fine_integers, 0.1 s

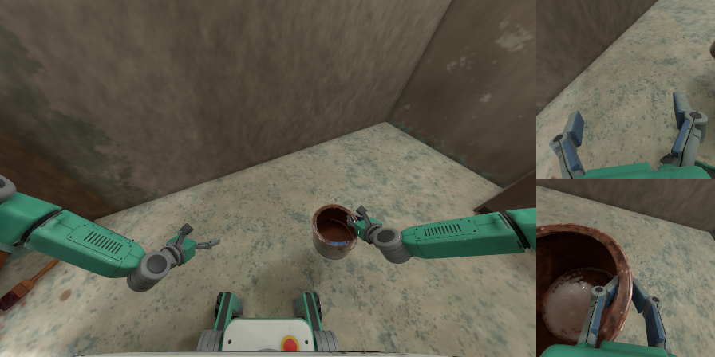R 487 -341 366, 77 7 -64, 21 -96 15, 9. L 406 240 393, 74 -27 -62, -34 -94 0, 116. Base. Head 0 48. Camera 122 1 1017, 66 0 -75, 0 -100 0
48717,-34094,36562,27710,4063,13157,930,40575,24038,39256,26538,-4651,12939,11600,0,0,0,24,8390

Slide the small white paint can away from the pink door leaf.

48675,-34017,36990,27954,3896,13266,85,40563,24082,39258,26543,-4654,12955,11600,-114,712,-208,28,8393
